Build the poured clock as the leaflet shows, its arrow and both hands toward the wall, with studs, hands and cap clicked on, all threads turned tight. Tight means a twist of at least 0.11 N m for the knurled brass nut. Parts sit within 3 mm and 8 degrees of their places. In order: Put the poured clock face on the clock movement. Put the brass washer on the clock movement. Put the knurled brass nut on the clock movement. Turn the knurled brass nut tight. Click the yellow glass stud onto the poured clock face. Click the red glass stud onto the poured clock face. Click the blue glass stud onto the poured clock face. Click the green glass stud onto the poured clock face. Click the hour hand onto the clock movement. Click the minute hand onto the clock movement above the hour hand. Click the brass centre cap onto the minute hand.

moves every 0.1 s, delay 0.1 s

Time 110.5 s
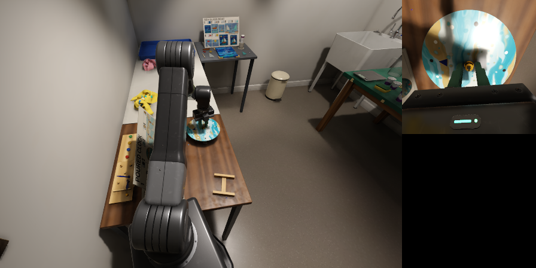C547 R505677433500600500584500554026e484552372

R500499499500447500500
R499498499500447500500
R499498499500447500500
R499499499500447500500
R500499499500447500500
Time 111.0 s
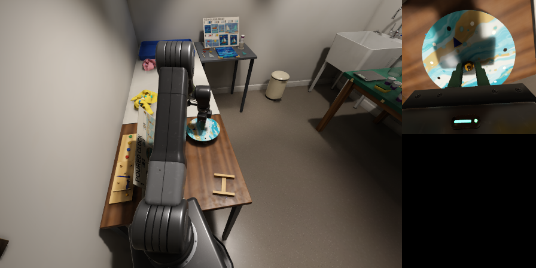C547 R505677433500600500502500600026e484552372

R500499499500447500500
R500499499500447500500
R500499499500447500500
R499499498500447500500
R499499498500447500500
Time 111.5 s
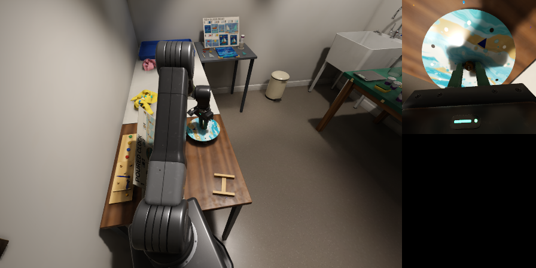C547 R505677433500600500418500557026e484552372

R499499499500447500500
R500499499500447500500
R500499499500447500500
R500499499500447500500
R500499499500447500500
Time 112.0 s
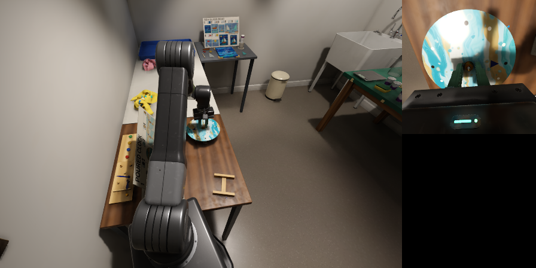C547 R505677433500600500407500463026e484552372

R500499499500451500500
R499499499500469500500
R499499499500488500500
hold
R500499499501500500474
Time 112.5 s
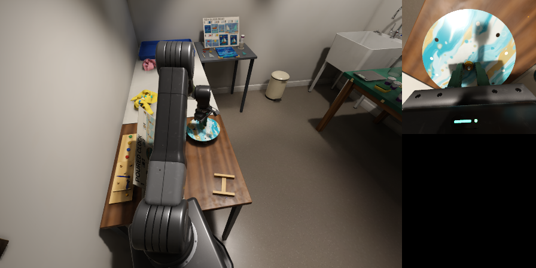C547 R505677433500600499442500418026e484552372

hold
hold
hold
hold
hold
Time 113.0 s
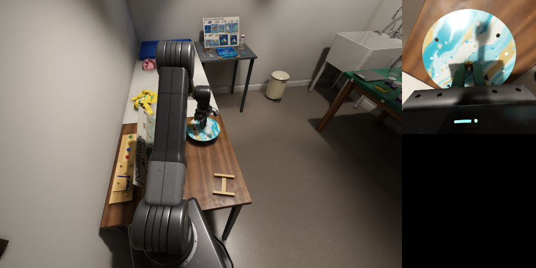C547 R505677433500600500442500419016e484552372

R499499498500504500500
R499500498500522500500
R500500499500542500500
R500500499500552500500
R500500499500554500500
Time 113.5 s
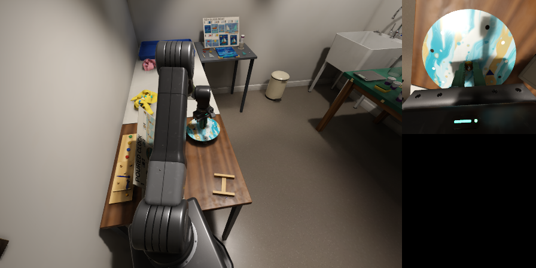C547 R505677433500600500409500458016e484552372

R499500499500554500500
R499500499500554500500
R499500499500554500500
R500500499500554500500
R500500499500553500500
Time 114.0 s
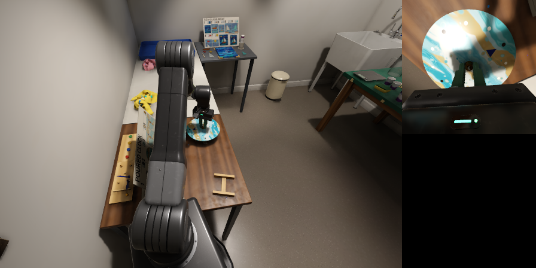C547 R505677433500600500415500553016e484552372

R500500499500553500500
R499500499501554500500
R499500499501555500500
R499500499500554500500
R500500499500551500500
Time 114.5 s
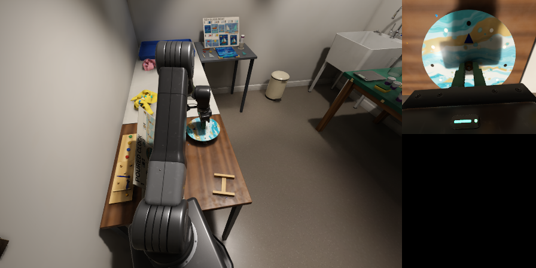C547 R505677433500600500497500600016e484552372

R500500499500533500500
hold
hold
hold
R499500499501501500510
hold
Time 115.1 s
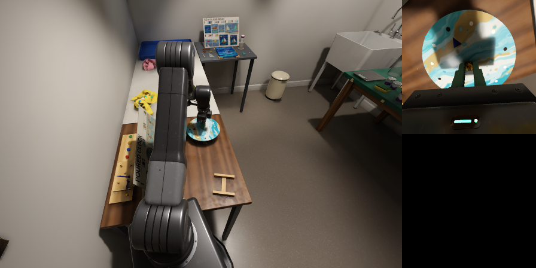C547 R505677433500600500525500597016e484552372

R500500499500501500500
hold
hold
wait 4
R499499498
R498499498
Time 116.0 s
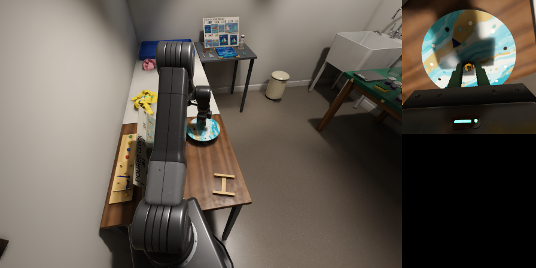C547 R505678433500600500526500596026e484552372

hold
hold
hold
R498486498
R495473498500499500504
R483465496501495500500
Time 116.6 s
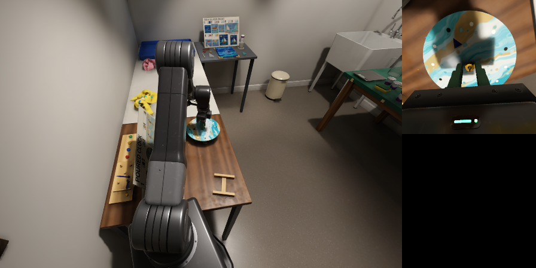C547 R504674433500600500526500596026e483548369

R471466493500492501500
R461466491500489501500
R457466491500488501500
R455467491500488502500
R455467490500488502500
